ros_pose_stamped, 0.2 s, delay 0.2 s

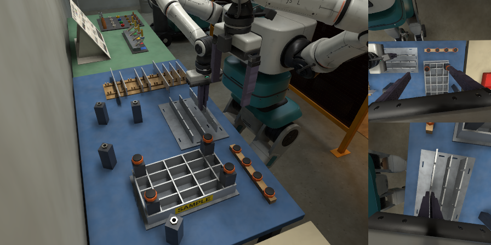R 304 2 62, 0 0 -100, 99 -14 0, 4. L 373 235 299, 0 0 -100, 0 100 0, 128. Base. Camera 777 705 687, -37 -67 -64, -87 48 0
right_pose: {position: {x: 0.3041, y: 0.0019, z: 0.0625}, orientation: {x: 0.754, y: 0.657, z: -0.001, w: 0.001}}
right_gripper: {position: 0.0039}
left_pose: {position: {x: 0.3730, y: 0.2349, z: 0.2986}, orientation: {x: 0.001, y: 1.000, z: 0.001, w: 0.000}}
left_gripper: {position: 0.1280}
base: {forward: 0.0000, left: 0.0000, turn_left: 0.000}

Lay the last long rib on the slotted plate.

right_pose: {position: {x: 0.3042, y: 0.0015, z: 0.0489}, orientation: {x: 0.754, y: 0.657, z: 0.000, w: 0.001}}
right_gripper: {position: 0.0000}
left_pose: {position: {x: 0.3726, y: 0.2349, z: 0.2988}, orientation: {x: 0.001, y: 1.000, z: 0.001, w: 0.000}}
base: {forward: -0.0001, left: 0.0000, turn_left: 0.000}
